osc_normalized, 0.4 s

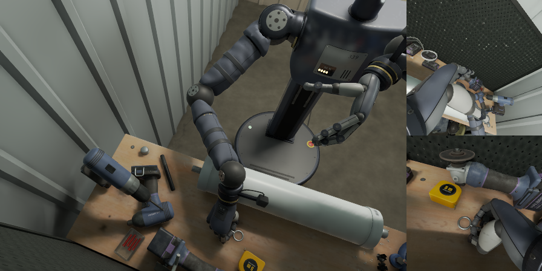R 676 -175 -3, 7 34 -94, 95 -30 -4, 0, tips 18 36 107, 19 53 108, 6 44 75, -10 40 66, -21 39 60. L 456 -98 405, 30 -91 -30, -92 -35 15, 96, tips 15 12 123, 21 -106 124, 4 -106 125, -13 -107 122, -28 -104 102. Camera 815 -226 881, -44 -14 -89, -31 95 1

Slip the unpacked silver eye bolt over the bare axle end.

[0.000, -0.002, 0.016, 0.000, 0.000, 0.000, 1.00, -0.001, 0.020, -0.006, -0.002, -0.006, -0.007, 0.001, 0.001, -0.028, 0.000, 0.003, -0.029, 0.005, 0.000, -0.019, 0.000, 0.000, 0.000, 0.000, 0.000, 0.000, -1.00, 0.000, 0.000, 0.000, 0.000, 0.000, 0.000, 0.000, 0.000, 0.000, 0.000, 0.000, 0.000, 0.000, 0.000, 0.000]
